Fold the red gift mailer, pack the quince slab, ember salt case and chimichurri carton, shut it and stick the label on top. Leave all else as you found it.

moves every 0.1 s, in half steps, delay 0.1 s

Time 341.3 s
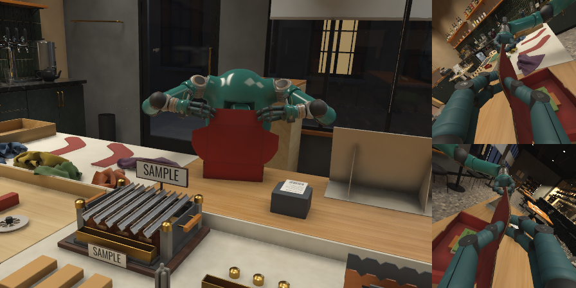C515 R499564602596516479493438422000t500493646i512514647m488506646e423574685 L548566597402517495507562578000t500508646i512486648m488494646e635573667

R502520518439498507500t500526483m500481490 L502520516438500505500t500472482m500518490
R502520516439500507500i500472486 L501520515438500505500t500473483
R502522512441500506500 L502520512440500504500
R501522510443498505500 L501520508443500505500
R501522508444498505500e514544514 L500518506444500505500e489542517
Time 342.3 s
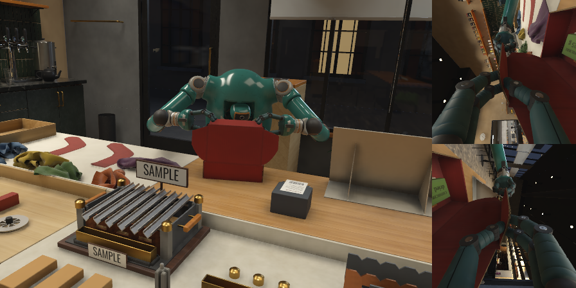C515 R500573609596495471501402521000t500495645i512513647m488506645e427598696 L549575604401496488498598480000t500506645i512488647m488495645e633597678

R500520500449498505500 L499514498448500503500
R499520498449500505500 L501516497448500503500
R499518498449500505500 L501514497449500505500
R499516498451500505500e523512492 L501514497451500505500
R500510500469500502500 L500508500469500502500
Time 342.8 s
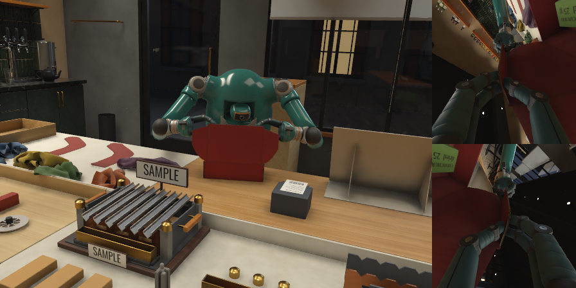C515 R500578609596486476505423563000t500495645i512513647m488506645e436606696 L549580604401487492495577437000t500506645i512488647m488495645e625604679

R500504500 L500500500
hold
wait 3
L502498499
hold
L504498499498498501500
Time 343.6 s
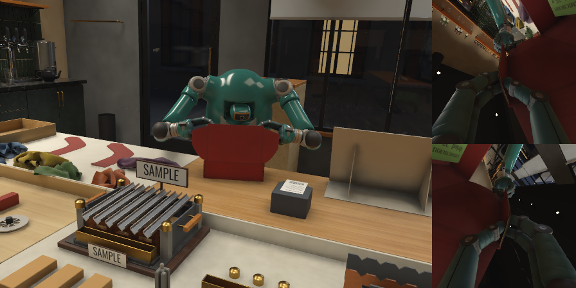C515 R500579609596484478506432573000t500495645i512512647m488506645e438606695 L549580604401485494494568427000t500506645i512488647m488495645e622605679

hold
hold
hold
R499494503527500499500t500514493i500486494m500491496 L501492502527500499500t500486493i500514494m500510495e522490503
R499488504556500497500t500501500i500499500m500499500 L501486504556500495500t500501500i500501500m500501500
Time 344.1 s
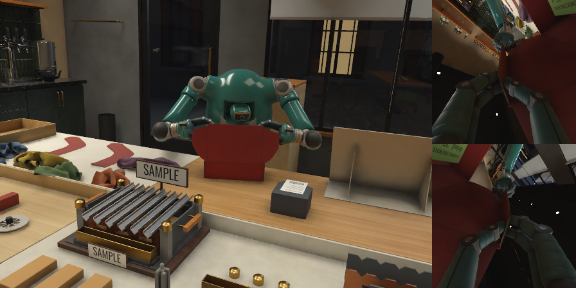C515 R500579609596484477506430571000t500495645i512512647m488506646e438606695 L549580604401485494494570429000t500506645i512488647m488495645e623605679

R499484504568500495500t500499500i500501500m500501500 L502482506566500494500t500501500i500498500m500499500
R499484504568500495500t500497500i500502500m500502500 L499484504568500493500t500502500i500497500m500497500
R499486503568500495500t500496499i500503499m500503499e456462503 L497486503568500495500t500502499i500496500m500496500
R496484501570500494500t500490500i500506499m500507499e458456500 L499484503568500495500t500509499i500493499m500491500
R485480499570502494500t500483500i500515498m500516499e461450497 L512482498570500494500t500520500i500486500m500483501
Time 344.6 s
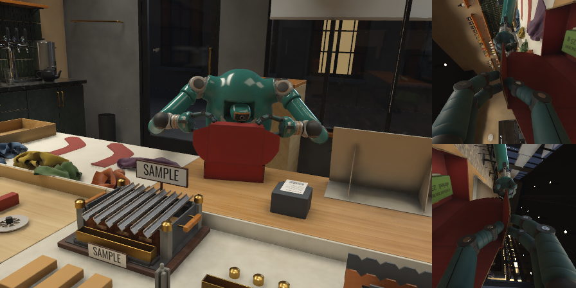C515 R500575610596497472502402517007t500491645i512517648m488512647e428599697 L549576605401496487498598483005t500510645i512485647m488491645e633599679

R473478497569502493500t500484500m500518499e462444494 L527480493569500493500t500516500i500489500m500484501
R466478495568500493500i500508499m500516499 L532480489569500493500i500494500
R461478492568500493500i500501500m500505500 L536480487570500494500
R447480493570500494500i500496500m500499501 L552482484568500495500e525440487
R430484495570500494500m500496501 L568486483568500493500
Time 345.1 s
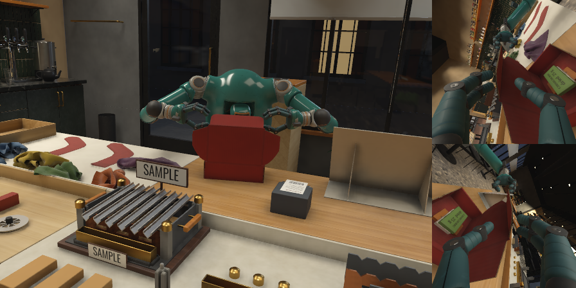C515 R492569609596509474496411454039t500473645i512529646m488530646e419585695 L557571602401510489504589546036t500527645i512474647m488475646e641585676

R422486496566502496500 L574488482567500491500
R428490495564504501500 L568492483566498489500
R449498488560508513500e492436484 L548500479558492478500
R467506480554510526500e503428473 L529506475547488464500
R477508476552512533500 L518508473543488459500
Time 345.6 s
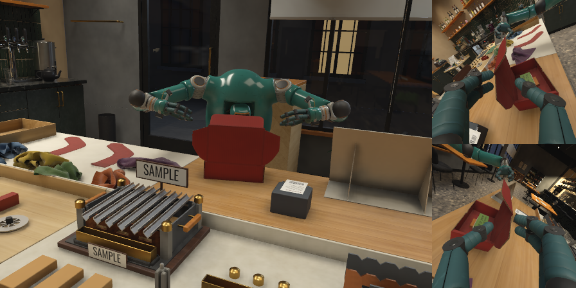C515 R475568607594528480495453412036t500473645i512526646m488526646e415570692 L574569597404528496510547588036t500527645i512474647m488474646e645570672

R480510473550514533500 L514510468545488459500
R482516466550514533500 L511516464544488457500
R488518466547512532500 L506518464541488460500
R512526475534508524500 L485526476530490470500
R530534483520504514500 L466534489517494483500
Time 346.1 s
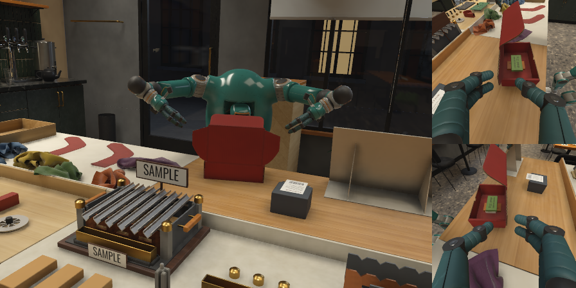C515 R470572599579560491493495400036t500473645i512526646m488526646e425553679 L577574589420560504509505599036t500527645i512474647m488474646e631553661

R525526493 L473526497506498492500
hold
hold
hold
R521516488501502502500t500503500i500497500m500496500 L483518493500504500500t500497500i500504500m500504500
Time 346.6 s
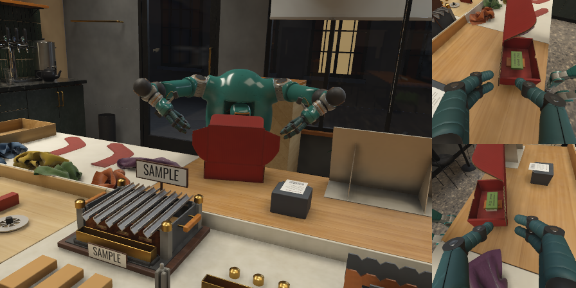C515 R474577598577564494492500400036t500473645i512526646m488526646e430553675 L572578589424565506508500600036t500527645i512474647m488474646e626552658

R543530478503504501500t500504500i500496500 L466532487503506501500t500496500i500505500m500505500
R548538481502504499500m500495500 L458538489i500505500
R541534490t500504500i500496500m500495500 L463530498t500496500i500505500m500505500
R525518498t500504500i500496500m500496500 L480518503t500496500i500505500m500505500
R509504501t500504500m500496500 L494504502t500496500i500505500m500505500
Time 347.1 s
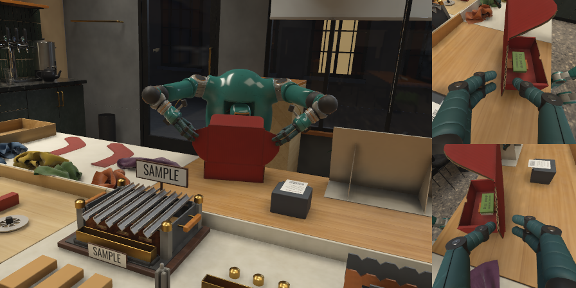C515 R484584594576564493490501401026t500478645i512521646m488520646e434557673 L564586587424564509511499599025t500523645i512480647m488480646e618555656

Rt500504500i500496500m500496500 Lt500496500i500505500m500505500
Rt500504500m500496500 Lt500496500i500505500m500505500
Rt500504500i500496500m500495500 Lt500496500i500505500m500505500
Rt500504500i500496500m500495500 Lt500496501i500505500m500505500
Rt500504500m500495500 Lt500496501i500505500m500505500
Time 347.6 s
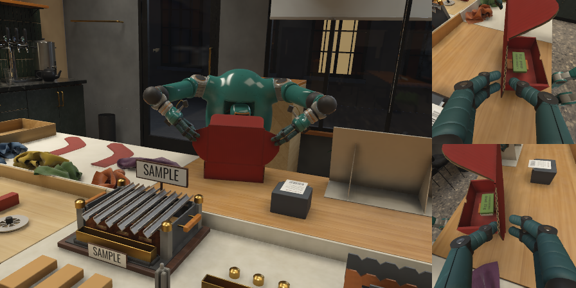C515 R484584594576564493489501401014t500484645i512516646m488514646e434557673 L564586587424564509511499599012t500517645i512487647m488487647e618555656

R500500500500502500500t500504500i500496500m500495500 L501500502500498500500t500496500i500505500m500505500
R502502506500514500500t500502500i500496500m500495500 L500502506500486500500t500494500i500505500m500505500e549508519
R503502514498524501500t500498500m500495500e441506542 L499502515498474501500t500494500i500505500m500505500
R503500520498530501500i500496500m500495500e435502550 L500502523498470501500t500495500m500500499
R506500523498538501500i500496500m500496500e435498557 L499502528498462501500t500498499i500502499m500503499
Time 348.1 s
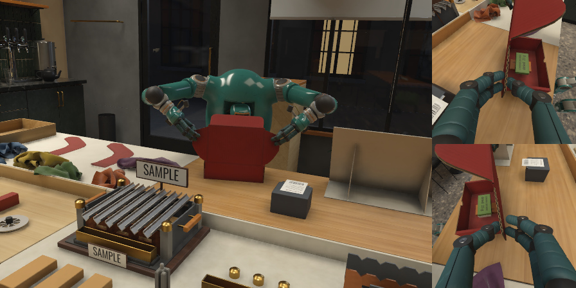C515 R485585596574565483477500403006t500486645i512511646m488508647e427558677 L564586589424564498498500600000t500510646i512493647m488492647e628557659

R507502525497544499500m500499500e435488563 L497502527498456501500t500494496i500505497m500508496
R511504526497548499500i500496500e446480557 L494502530498452501500t500489494i500509495m500513494
R515502524497548499500i500496500 L489502529501452502500t500488494m500514494
R519500523499548498500t500504499i500499499m500495498 L487502528501452504500i500507497
R519502523501548497500t500507497i500497498m500492496 L486504526501452502500
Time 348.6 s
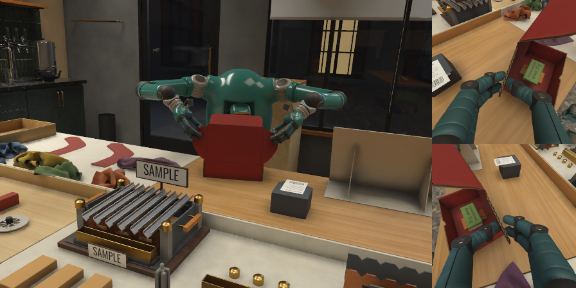C515 R487585601560564452439498421005t500484645i512506646m488508647e412554692 L563586595431564466457502590000t500509645i512496646m488491647e648555673

R524502519501544497500t500506498i500499499m500492497 L481504526501456502500
R529500515501538497500t500505498i500498499m500490496 L476504521503462501500
R532500512502538499500i500498499m500487495 L471504519503464501500
R533502510500538500500t500504499i500497499m500484494 L468504518501462502500
R542502504499542498500t500504499i500496498m500482492 L460506514501460502500e465512468
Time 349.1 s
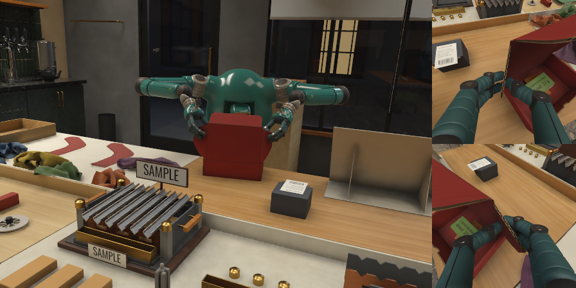C515 R492586605538564433413499450001t500490643i512504645m488510648e411550694 L559586600449564442426502567000t500508644i512494646m488493646e651549676

R549502502499542498500t500505499i500495498m500480491 L455508510501458502500i500510496m500511496e448518455
R541514515489528500500 L467518522491472503500m500508496
R528528537479512501500t500503500i500493497 L485534541480490503500m500506498
R519544548475502500500t500504498i500493497m500485493 L493548551475500502500i500517494m500508496e512570517
R515556543475498502500e497588520 L492552545475504502500e512594523
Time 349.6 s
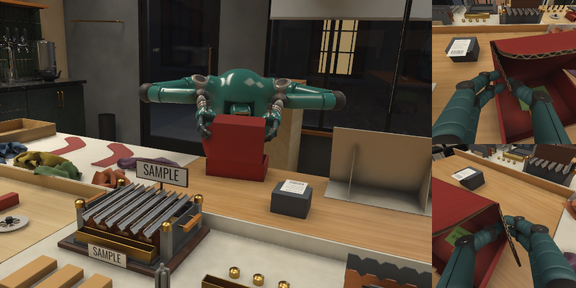C515 R499588611520554418404494473000t500492643i512505645m488509648e417556686 L554590607465554424411505545001t500509645i512486648m488495646e646555671

R509554531482500502500e501590521 L492546530482504502500e509584525
R505550520489500500500e502570518 L492538520488504502500e505562520
R504542518494500500500m500484494e502554518 L497538516492504501500e505550520
R504542518494500500500e502552518 L500538517494502500500e503548520
R507530513i500493497e503536514 L500528511496502499500e501532515
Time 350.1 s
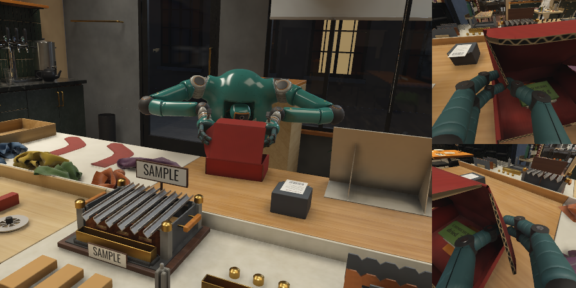C515 R499595618519540410404489475000t500493642i512506646m488511648e416573692 L554597613463540416411511545001t500508645i512485649m488495646e649573677

hold
hold
R505518502504498501500
R504518501506498500500 L497516499506502498500
R501510497520498502500e502492493 L500504494520502497500e497490492
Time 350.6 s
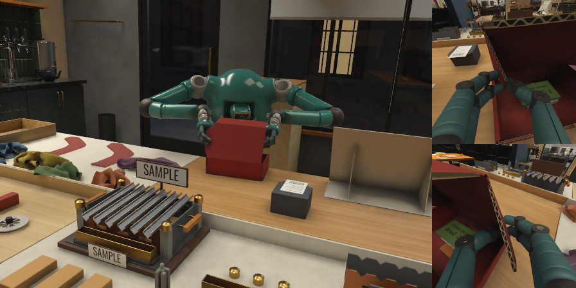C515 R499597618519538409404488474000t500493642i512507646m488511648e416577694 L555598614462538415411511545001t500508645i512485649m488495646e650577679

R497498492533494503500e500476487 L504490488535504496500
R495494487533486503500 L513484483532516495500e516442497
R493492486526478501500 L522482478523530492500t500489494i500516494m500508497
R491494486520470502500t500505498 L529486475514538491500
R491496486513464502500i500494498m500486494 L531488472508542493500
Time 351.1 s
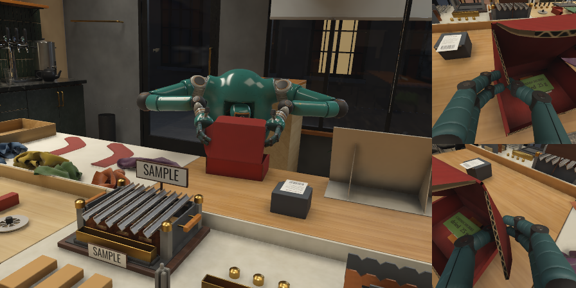C515 R498595616529556423409492460000t500492642i512505645m488509648e413568693 L558595611453556432419504559000t500509645i512488648m488495646e653566679

R492498488509464501500i500495498 L531490472505540496500t500488494i500512495
R492498490506468500500 L531492472503538497500
R493498492504476501500 L522494478501528497500i500509497m500509496
R496500495
Rt500508497i500494498m500488495 Li500506498m500511495
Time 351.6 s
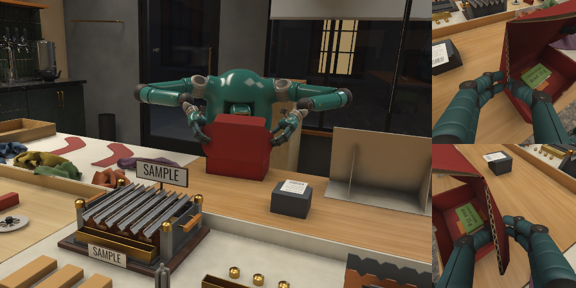C515 R496594614548561437423494436000t500491643i512505645m488508648e409559697 L565592605437560451441504581000t500509645i512493647m488494646e658552683

hold
L501502502
hold
hold
R502504499
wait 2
Rt500506497i500496498m500491496 Lt500491496i500504499m500508497
Rt500502499i500499499m500497499 Lt500497499i500501500m500502499
Rt500499500i500501500m500501500 Lt500501500i500499500m500499500
Rt500498500i500502500m500502500 Lt500502500i500498500m500498500
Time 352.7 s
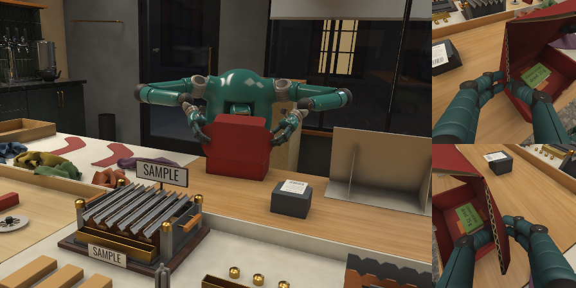C515 R496594614548561437423494436000t500491643i512505646m488509648e409559697 L565593606437560451441505581000t500509645i512492648m488494646e658552683

Rt500496500i500503500m500503499 Lt500503500i500497500m500497500
R500502500t500495500i500506500m500505499 Lt500504500i500495500m500495500
Rt500485502i500516501m500517499 Lt500513500i500486499m500486500
Rt500486502i500517501 Lt500514500i500485499m500484500
Rt500490502m500511500
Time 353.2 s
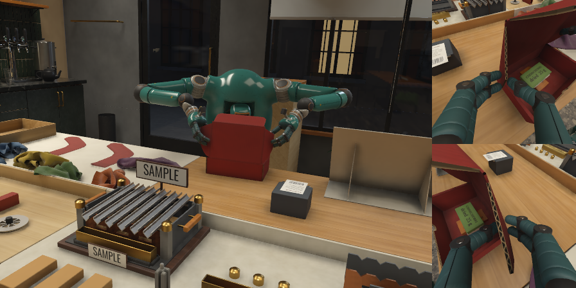C515 R497595614548561437423494436014t500483644i512512646m488516647e409559697 L565593606437560451441504581012t500516645i512486647m488487646e658553683

Ri500507500m500504499
Lt500502500
Rt500499500
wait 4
L505496502
L524478515
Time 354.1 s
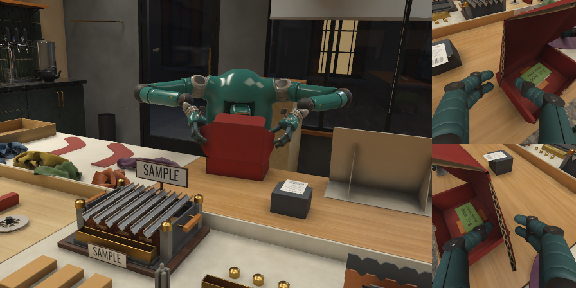C515 R496594614548561437423494436036t500473645i512526646m488527646e409559697 L565593606437560451441504581035t500527645i512474647m488474646e658553683

R497496503 L537470527504498499500
R488484515500496500500 L519494531509484497500
R477472525500492500500 L494524530513470493500e496506495
R468466528502490499500 L482536527516460490500e486526477
R468464530502490499500 L481538526516456492500
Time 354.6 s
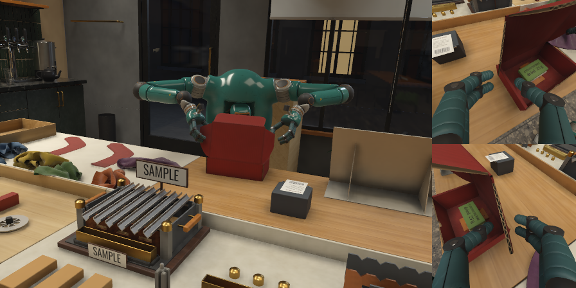C515 R494591617549561438425494434036t500473645i512526646m488527646e407555701 L569591612444565448433502574035t500527645i512474647m488474646e661549687

R468464530500490500500 L481538526516454492500
R468464530501488502500 L482540527516456492500
R468462528503488501500 L481538526516456490500
R469464528502488499500 L483536525516458490500
R479478518500492500500 L489524517511472494500
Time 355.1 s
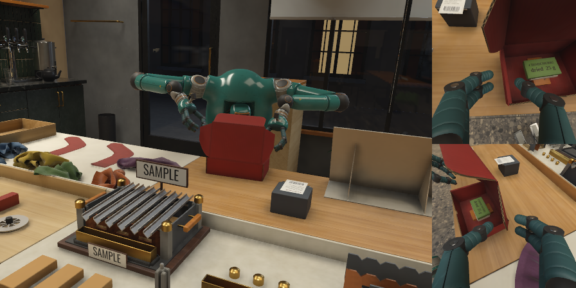C515 R485581626555562444432494427036t500473645i512526646m488527646e401544713 L565602619473577442409499541035t500527645i512474647m488474646e651559676

hold
hold
R502500499
R502502499t500503500i500497500m500497500 L500502500t500497500i500504500m500503500
R512514487t500505500i500495500m500496500 L499518498t500495500i500505500m500505500
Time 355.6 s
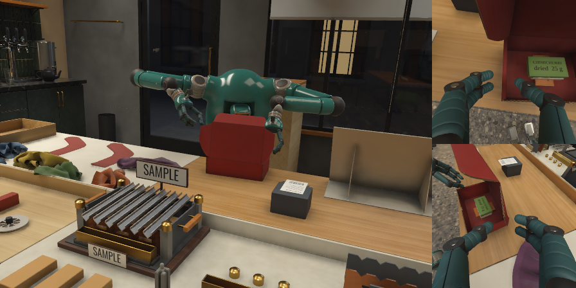C515 R483578628557562446435494424036t500473645i512526646m488527646e400541716 L563605621482580442404500529035t500527645i512474647m488474646e646562672

R524526472m500496500 L501538496500498500500i500505500e498514501
R532534463502498499500t500505500i500495500m500496500 L500548494t500495500i500505500m500505500
R530534464t500505500i500495500m500496500 L500546494t500495500i500505500m500504500
R518522479t500505500i500495500m500496500 L501530497i500505500m500504500
R506508494t500505500i500495500m500496500 L500510500t500496500i500505500m500504500
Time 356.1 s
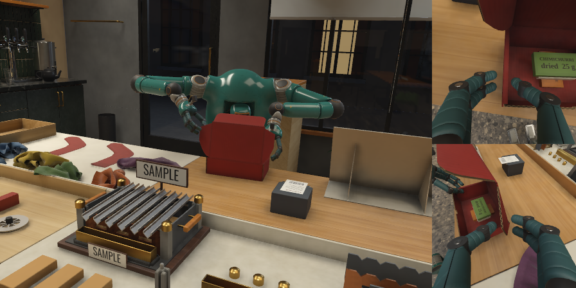C515 R489585621558563447435495424024t500480645i512519646m488521646e403549707 L563614620483580442404500528022t500520645i512481647m488481646e646566672

Rt500505500i500495500m500496500 Lt500496500i500505500m500504500
Rt500505500i500495500m500496500 Lt500496500i500505500m500504500
Rt500505500i500495500m500496500 Lt500495500i500505500m500505500
Rt500505500i500495500m500496500 Lt500501500i500506500
Rt500505500i500495500m500496500 Li500506500m500505500
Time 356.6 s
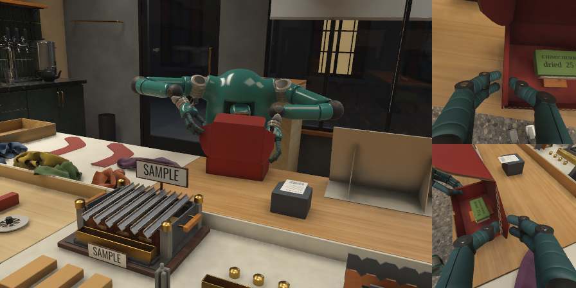C515 R490586620557563447435495424010t500487645i512512647m488516646e404550706 L563616620483580442404500528011t500515646i512488647m488486646e646567672

Rt500505500i500495500m500496500 Li500506500m500505500
Rt500505500i500495500m500496500 Li500500499m500505500
Rt500499500i500499500m500496500 Lm500505500
Rt500501499i500498499m500501500 Lt500496499i500505498m500502499
R499500498t500510495i500492496m500494497 Lt500487495i500513496m500509496
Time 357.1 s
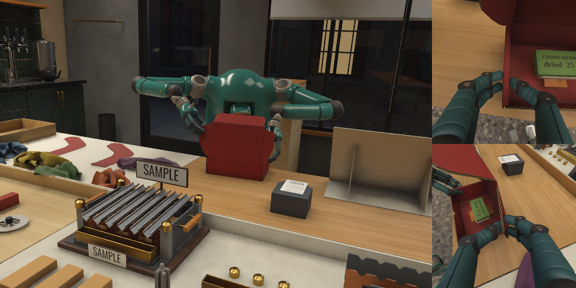C515 R490586620557563447435495424001t500491646i512508647m488511647e404550706 L564616620483580442404500528008t500517646i512491647m488492647e646567672

R495500485500496500500t500520490i500486493m500488494 L493500498500496500500t500478490i500519492m500516492
R489500470500490500500t500525485i500480490m500482491 L488500496500490500500t500476487i500521489m500519490e479518488
R487500462500488500500t500523486 L483498493500488500500e474526486
R489500462500488500500m500482492 L485498493500486500500t500477488e472528487
R489502462500486500500t500522487i500480490 L485500495500486500500e472528487
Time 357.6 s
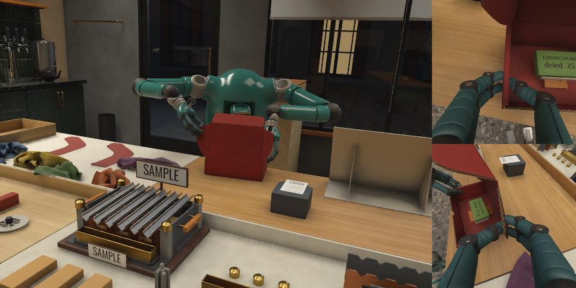C515 R487586614561563451441495420000t500494644i512507646m488510645e405552703 L561616619487580441402500521003t500514645i512494646m488493646e642570670

R489502462500486500500e517514471 L483500495500488500500e470526487
R491502461500488500500 L483500493498488501500e469526490
R491502461500488500500 L483498493498488501500e469524490
R493502475 L489500498500492500500
L496500499
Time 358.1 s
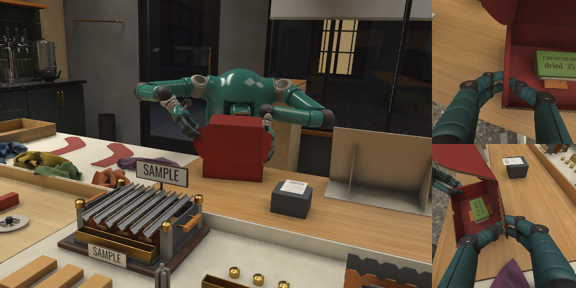C515 R485586604567562459451495413000t500494645i512507646m488510646e410556695 L557616618494580440400500510003t500514645i512494646m488493646e634577667

hold
R500502500500500500500
hold
hold
R507502508502520499500
R515504518502540499500
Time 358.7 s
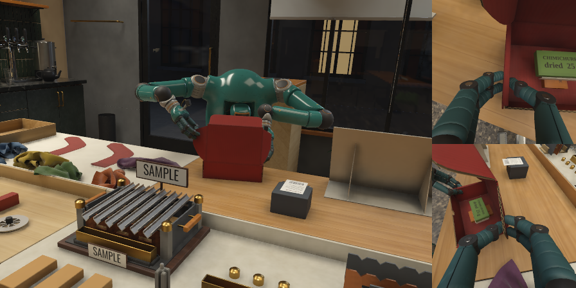C515 R484586604567562459451495413000t500494645i512507646m488510646e411557694 L557616618495580440400500509003t500514645i512494646m488493646e633578667

R519506523502546499500 Li500521489m500518491
R522506522501544497500e493484511
R530504519501544497500e504510494
R538504518501546497500
R543502513499548498500
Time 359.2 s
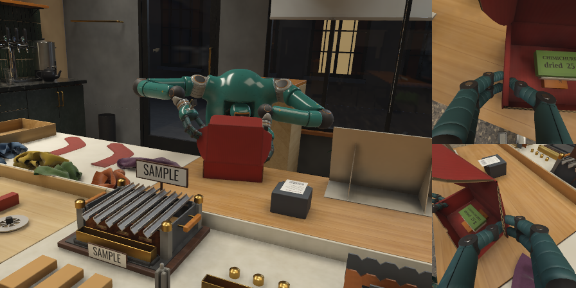C515 R488587608546563437421497439000t500494644i512507646m488510646e408552698 L557616618495580440400501509003t500514645i512494646m488493646e633577667

R549500506499548498500
R556498497499546498500
R558498490499544498500i500478489m500484492 L496498499
R542498494499528498500 Li500523488m500517491
R523500498500510500500
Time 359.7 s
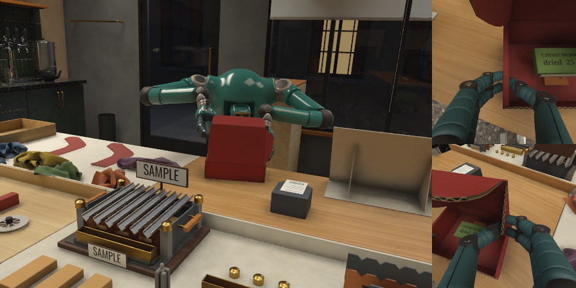C515 R499587609516561423402499479000t500494645i512509646m488508645e421561683 L558616618496580440400501509003t500514645i512493647m488493646e633577667

hold
Rm500487493
hold
R522504501502502499500
R532506500502506499500
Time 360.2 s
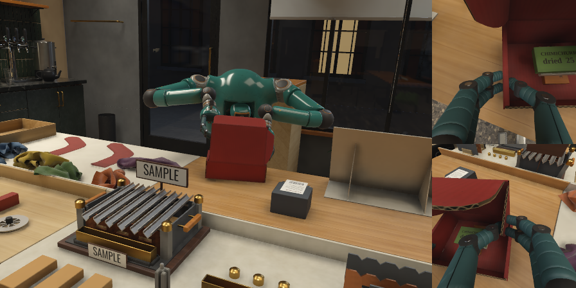C515 R501586608511560421401499485000t500494645i512510646m488507645e424562681 L558616618496580440400501508003t500514645i512492647m488493646e633577667

R506506506504488501500e496520508
R471504514504466501500e443504550 Lt500478489i500525487m500516492
R452502515503456501500i500475488m500488494e421480570
R453498510503454501500
R460496501503456501500
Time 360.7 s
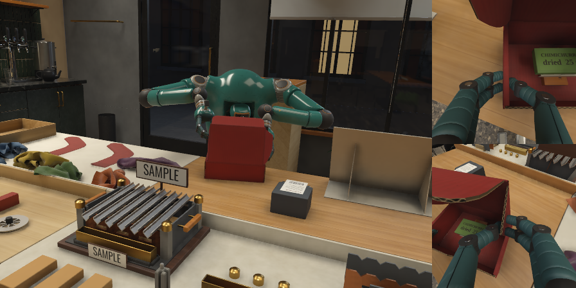C515 R496587610526562425406498466000t500494645i512509646m488507645e418563687 L557616618495580440400501509003t500514645i512493647m488493646e633578667

R465498495501458502500
R477498495500472500500t500523486i500478490
R491496499
hold
hold
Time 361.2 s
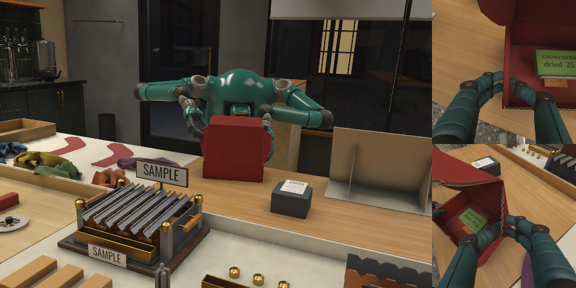C515 R490587610542562434417498444000t500494645i512508647m488507645e409557697 L557616618495580440400500509003t500514645i512493647m488493646e633578667

Lt500481491i500519490m500513494
Lt500493497i500508497m500505498
Lt500501500i500499500m500499500
Lt500502500i500498500m500498500
Lt500503500i500497500m500497500
Lt500504500i500497500m500497500
Lt500511500i500484499m500486500
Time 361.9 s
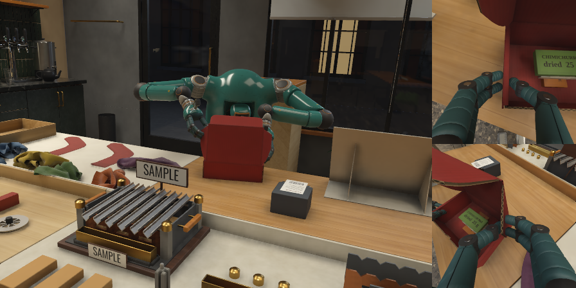C515 R490587610542562434417498445000t500494645i512508647m488507645e409557697 L557616618495580440400500509009t500517645i512490647m488490647e633577667

Ri500478488m500488495 Lt500511500i500484499m500485500
Lt500506500m500487500
Li500494500
hold
hold
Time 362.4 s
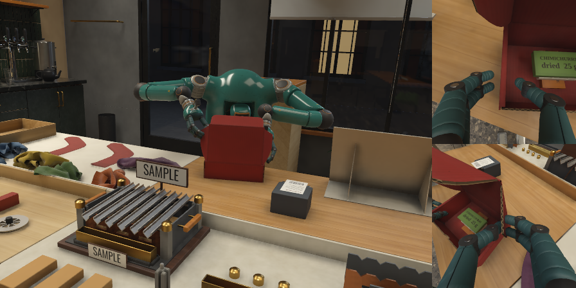C515 R491587610542562434417498445000t500494645i512507646m488508645e409557697 L557616618495580440400500509035t500527645i512475646m488475647e633577667

R500500500
hold
L500496500
L499466504e494508500
L498430507500502500500e492496494
L505428502496514501500e515476501
L514442491491526503500e544468516
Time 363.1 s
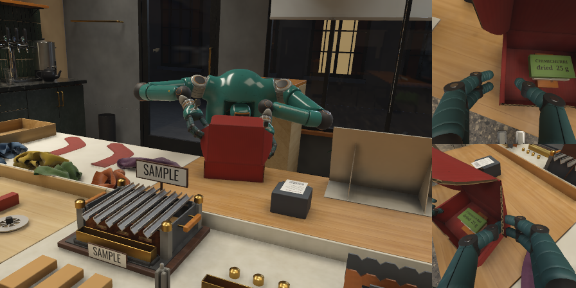C515 R491587610542562434417498445000t500494645i512507646m488508645e409557697 L557608619494580440401500510036t500527645i512474646m488474647e632577666

L520452485487534505500e561470529
L522454484485540505500e566468538
L521458482487540505500
L522458479487540505500
L522458478487540505500
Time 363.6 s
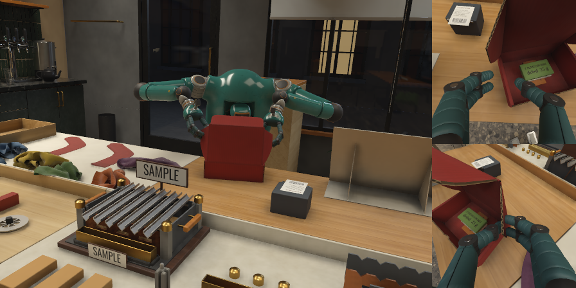C515 R491587610542562434417498445000t500494645i512507646m488508645e409557697 L561594615472572437409499540036t500527645i512474646m488474647e647569674

Rt500524485i500478488m500488496 L521456476485540505500
L520458474485540505500
L520458474487538505500
L513472483491524503500
hold
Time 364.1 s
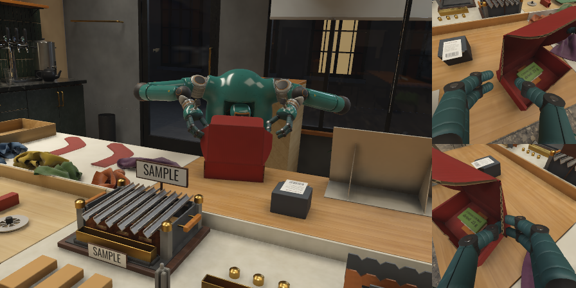C515 R491587610542562434417498445000t500494645i512507646m488508645e409557697 L566582608446563444429503571036t500527645i512474646m488474647e657561683

L500500500498502501500
hold
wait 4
L500502500
hold
hold
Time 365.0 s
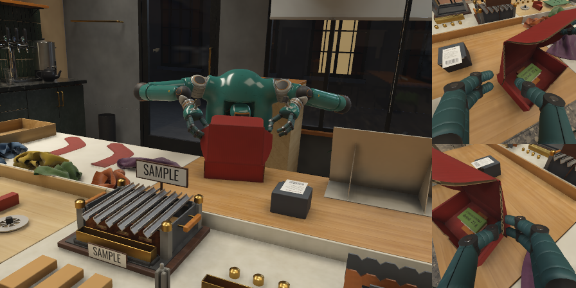C515 R491587610542562434417498445000t500494645i512507646m488508645e409557697 L567581607443561445432504573036t500527645i512474646m488474647e658561684

hold
L490514491t500495500i500505500m500505500
L480528479
L476532473t500495500m500505500
L478530474500502500500t500495500i500505500m500505500
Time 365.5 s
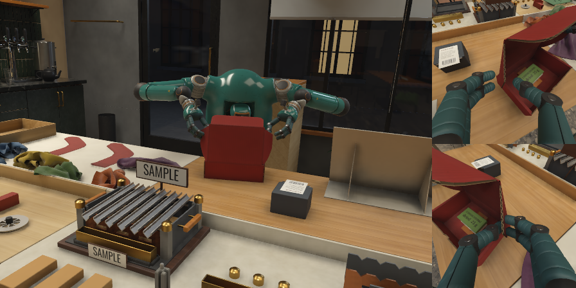C515 R491587610542563434417498445000t500494645i512507646m488508645e409557697 L564585605443561445432503574028t500523645i512478646m488478647e656564682

L488518485t500495500i500505500m500505500
L496506495t500495500m500505500
L500500500t500495500i500505500m500505500
Lt500496500i500505500m500505500
Lt500496500i500505500m500505500
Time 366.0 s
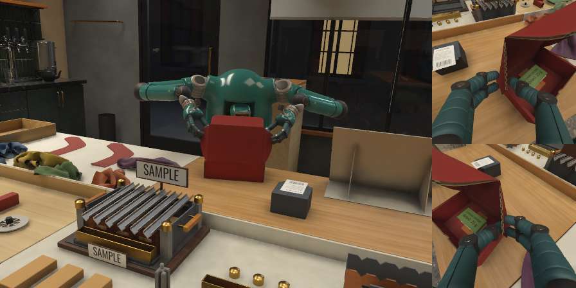C515 R491587610542562434417498445000t500494645i512507646m488508645e409557697 L562588602443561445433503574014t500516645i512484646m488485647e653567679

Lt500496500i500505500m500505500
Lt500496500i500505500m500505500
Lt500496500i500505500m500505500
Lt500496500i500505500m500506500
Lt500496500i500505500m500505500
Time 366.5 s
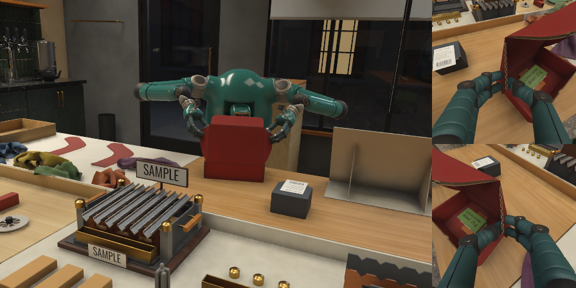C515 R491587610542562434417498445000t500494645i512507646m488508645e409557697 L562588602443561445433504574002t500510645i512491647m488491647e653567679

Lt500496498i500504498m500504498
R504500501498502501500 L496500501500496500500t500486493i500510495m500510495
R520504508497516499500 L482504510502480499500t500478487i500517491m500517491
R539508514496532499500i500477488m500489496 L467504520501464502500t500477486i500518491m500518490
R551510514493538498500 L455508524497456503500t500477486i500519490m500519490e457532468
R552510509492536496500i500475487m500491497 L448508522493458505500i500520490m500517491e442540461
